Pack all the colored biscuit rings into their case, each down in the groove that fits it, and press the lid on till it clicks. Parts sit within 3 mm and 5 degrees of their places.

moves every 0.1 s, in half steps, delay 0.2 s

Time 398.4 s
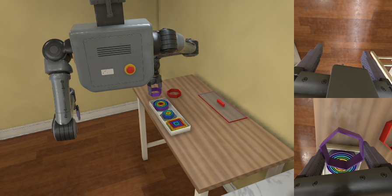C531 R504702608501600500581499559085e558607571 L369698525500600500598500518094e399651441

R535506409498516499500
R536508407500518500500
R536510407500516500500
R535512409500514500500
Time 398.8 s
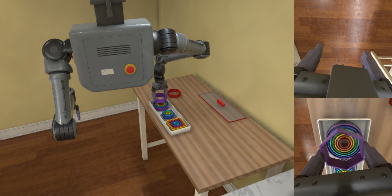C531 R512703587500600500588500548085e572606560 L369698525500600500598500518094e399651441

R535514410500512500500
R533516414498512499500
R529514432497512501500
R517510455499508502500
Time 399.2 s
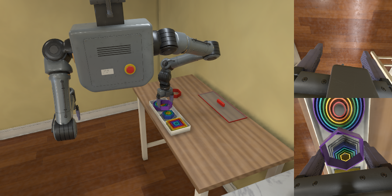C531 R520706567501600500592499538085e582604548 L369698525500600500598500518094e399651441

R509504478
hold
hold
hold
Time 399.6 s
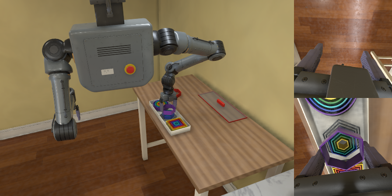C531 R524708558500600500594500534085e587602542 L369698525500600500598500518094e399651441

hold
hold
R500518500
R500536500
R501540498
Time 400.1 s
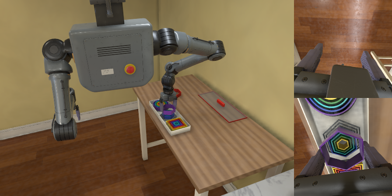C531 R523708558500600500594500534085e587602542 L369698525500600500598500518094e399651441

R501534498
R500528500
R500522500500500500510
hold
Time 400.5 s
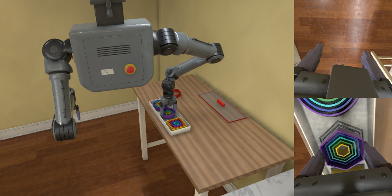C531 R523717558500600499594500534085e585606542 L369698525500600500598500518094e399651441

R500502500
hold
hold
hold
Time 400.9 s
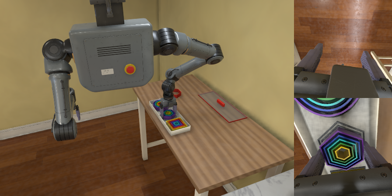C531 R524719558500600499594500534089e585608542 L369698525500600500598500518094e399651441

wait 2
R500476500
R500452504
R506438524
R512438546500500500470
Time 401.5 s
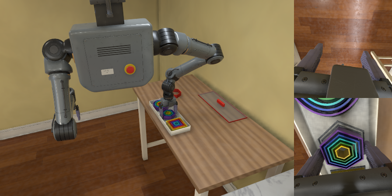C531 R523717558500600499594500534094e585607542 L369698525500600500598500518094e399651441

R518460571500502500500
R523490590
R522502599
R522504599
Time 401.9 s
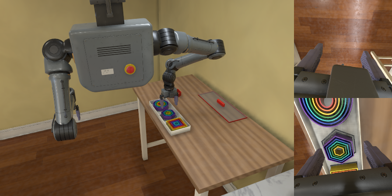C531 R526705568500600500594500533094e587601543 L369698525500600500598500518094e399651441

R523504597
R525504597501502498500
R525506597
R523506597
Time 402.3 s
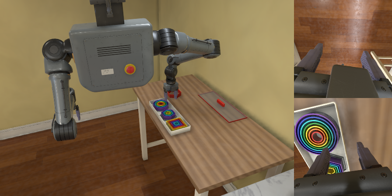C531 R531706590500600499594501533064e582602550 L369698525500600500598500518094e399651441

R523508595e459504544
R525512597502502501500
R525514597
R524516588
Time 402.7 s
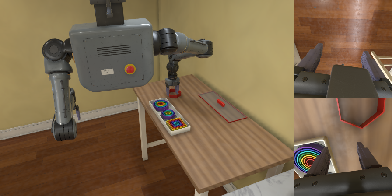C531 R536707611500600499595500532064e574605559 L369698525500600500598500518094e399651441

R518514571
R513510550
R508506524
R503502508
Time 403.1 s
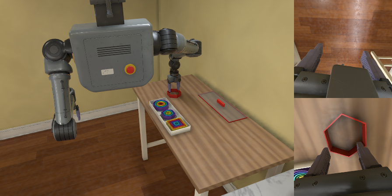C531 R540710631499600500595501531064e560607569 L369698525500600500598500518094e399651441

hold
hold
R500512500
R500524500
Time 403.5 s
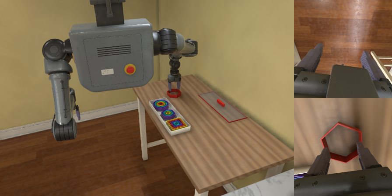C531 R542711634500600500595500531064e557607571 L369698525500600500598500518094e399651441

R500526500
R500520500501502498514
R500512500
R500504500500500500500
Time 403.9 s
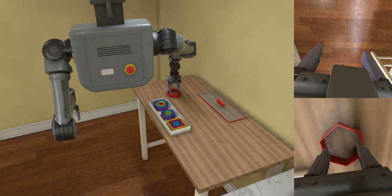C531 R542715634500600500595500531064e554609572 L369698525500600500598500518094e399651441

hold
hold
hold
hold
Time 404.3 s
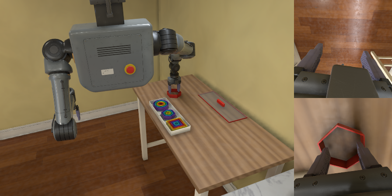C531 R542717634500600500595500531064e553610572 L369698525500600500598500518094e399651441

hold
hold
hold
R500474500
R501448498
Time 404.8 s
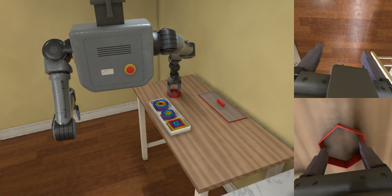C531 R541717634500600500595500531075e553610572 L369698525500600500598500518094e399651441

R501424492
R495416474
R486444441
R478480412
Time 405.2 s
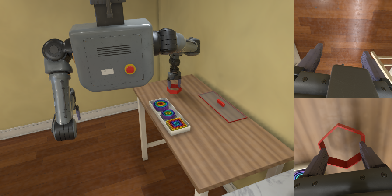C531 R541704632500600500595499531075e560605570 L369698525500600500598500518094e399651441

R473500397497498501500
R473504397
R472504399500498500500
R473506397
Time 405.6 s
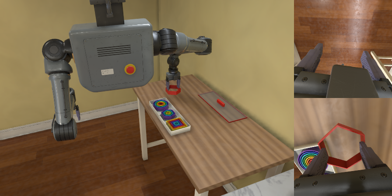C531 R537699613501600500595499532075e574601560 L369698525500600500598500518094e399651441

R473506397
R474508400
R474510400499498502500
R473512397
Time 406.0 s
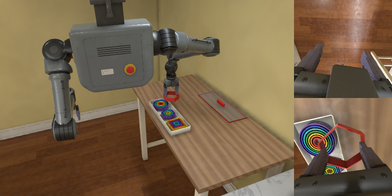C531 R531700591501600501595499532075e582600550 L369698525500600500598500518094e399651441

R474514400
R476516407
R482516424e504502489
R488510448498498499500
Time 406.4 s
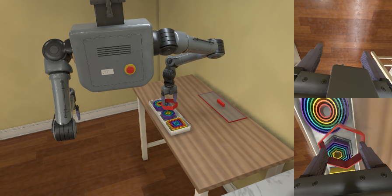C531 R526703568500600501594500533075e587600544 L369698525500600500598500518094e399651441

R492504476
R497502492
hold
hold
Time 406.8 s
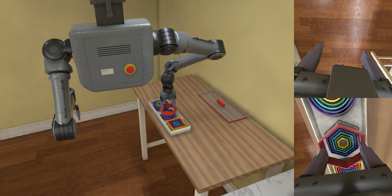C531 R523705558501600500594499534075e587601542 L369698525500600500598500518094e399651441

R500516500
R500532500
R500536500
R502530501
R500524500
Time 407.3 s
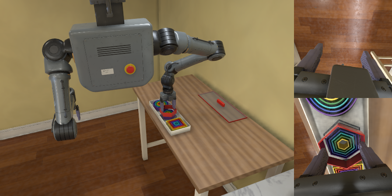C531 R523708558500600500594500534075e586603542 L369698525500600500598500518094e399651441

R500518500
R500510500
hold
hold
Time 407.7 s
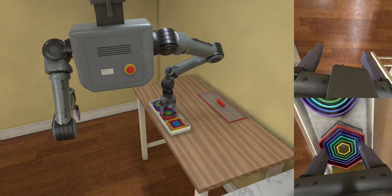C531 R523714558500600500594500534075e585606542 L369698525500600500598500518094e399651441

R500500500500500500493
hold
hold
hold
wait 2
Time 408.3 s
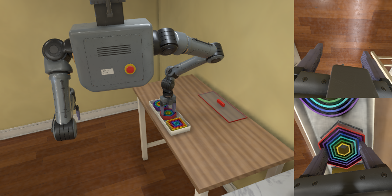C531 R523715558500600500594500534073e585606542 L369698525500600500598500518094e399651441

hold
hold
R504474501
R514450503
R548454514
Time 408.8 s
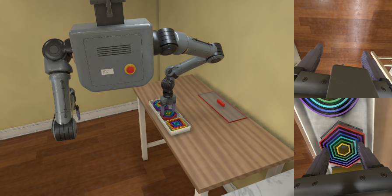C531 R523714558500600500594500534068e585606542 L369698525500600500598500518094e399651441

R581470523500502500464
R599486527
R602498529
R602502529
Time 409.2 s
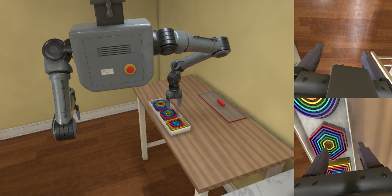C531 R536705562500600500594500533068e591596537 L369698525500600500598500518094e399651441

R604502531
R604502531
R604504530
R604504530
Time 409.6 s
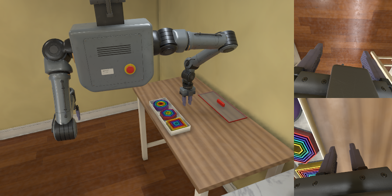C531 R559705569500600500594500533032e596587529 L369698525500600500598500518094e399651441

R602502529500502500500
R602502529
R604504530
R604506531
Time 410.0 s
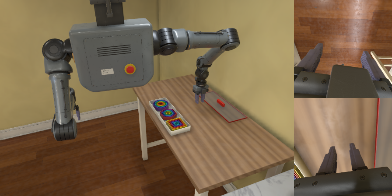C531 R582706576500600500595500532032e598583526 L369698525500600500598500518094e399651441

R602508531
R601512528
R599512527
R579510524
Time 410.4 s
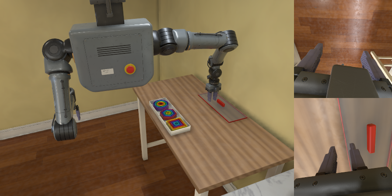C531 R608708583500600499595500532032e596588530 L369698525500600500598500518094e399651441

R556508517
R529504507
R510502502
hold
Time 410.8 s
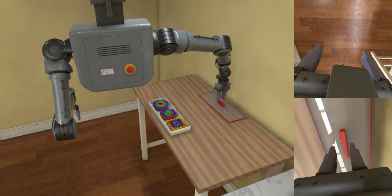C531 R621710587500600500595500532032e593594535 L369698525500600500598500518094e399651441

hold
R500520500e494506510
R500540500500502500500
R499546504
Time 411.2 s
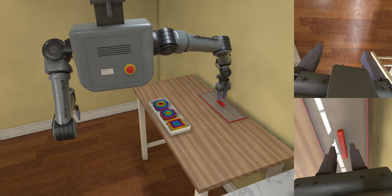C531 R622711587500600500595500532032e592594536 L369698525500600500598500518094e399651441

R500540500500500500468
R501524498
R502510501
hold
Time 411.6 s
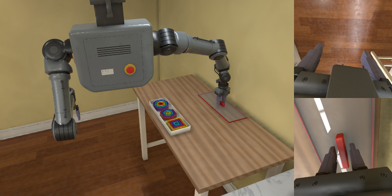C531 R621720587500600500595500532032e588601540 L369698525500600500598500518094e398651441

hold
hold
hold
hold
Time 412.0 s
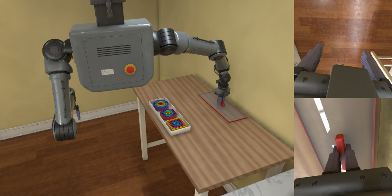C531 R622720588500600500595500532015e588602541 L369698525500600500598500518094e399651441

hold
R500476500
R498448499
R494422498
R479412494
R447438486
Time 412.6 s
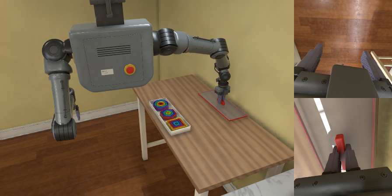C531 R621715587500600500595500532015e591597538 L369698525500600500598500518094e399651441

R421474478
R409496475
R409500475
R411502476
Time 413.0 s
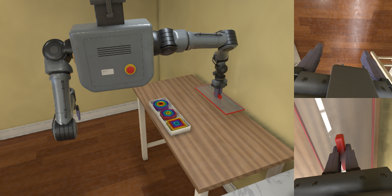C531 R610702584500600500595500532015e597585529 L369698525500600500598500518094e399651441

R411502476502498501500
R409502475
R409502474
R409502475
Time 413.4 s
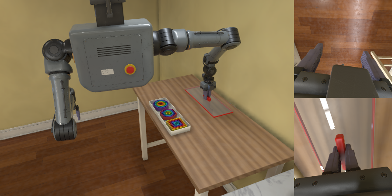C531 R590702579500600501595500532015e598581525 L369698525500600500598500518094e399651441

R409502475
R411502474
R411502474
R409504475
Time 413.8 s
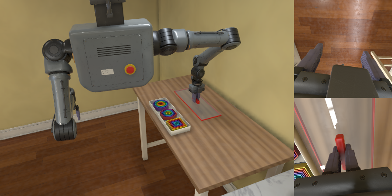C531 R570703573500600501595500532015e598582526 L369698525500600500598500518094e398651441

R409506475497498501500
R411508476
R411510476e479538537
R409512475e473542543
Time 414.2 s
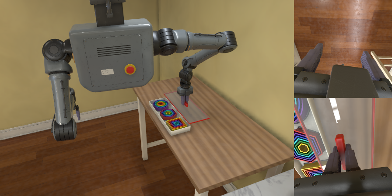C531 R550704567500600500594500533015e596588530 L369698525500600500598500518094e398651441

R414514478
R431512480
R451508483
R473504492
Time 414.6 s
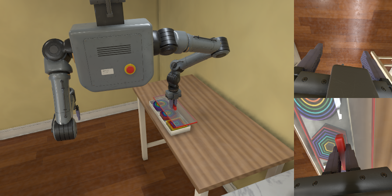C531 R530707562500600500594500533015e590598539 L369698525500600500598500518094e399651441

hold
hold
hold
R502508501
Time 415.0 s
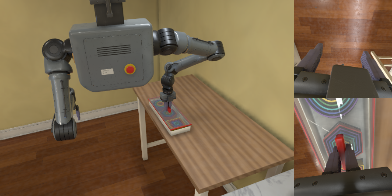C531 R523708559500600500594500533015e586603542 L369698525500600500598500518094e399651441

R502516501
R500516500
R500512500
R500510500
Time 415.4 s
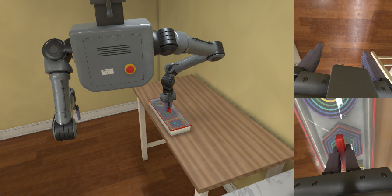C531 R523710559500600499594500533015e586604542 L369698525500600500598500518094e399651441

R502510501501500498500
hold
hold
R502510501
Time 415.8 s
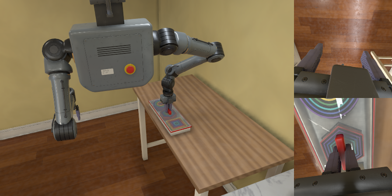C531 R523713559500600500594500533015e586605542 L369698525500600500598500518094e399651441

R502516501
R500522500
R500528500
R502526501
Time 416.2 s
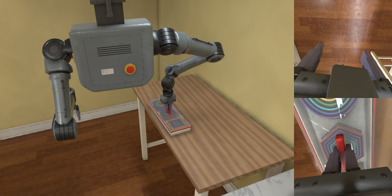C531 R523713559500600500594500533015e585605542 L369698525500600500598500518094e399650441

hold
hold
hold
R502516501
R502508501
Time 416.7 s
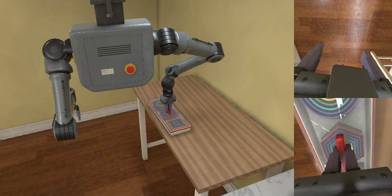C531 R523713559500600500594500533015e585605542 L369698525500600500598500518094e399651441

R502502501
R502498501
R502496501
hold
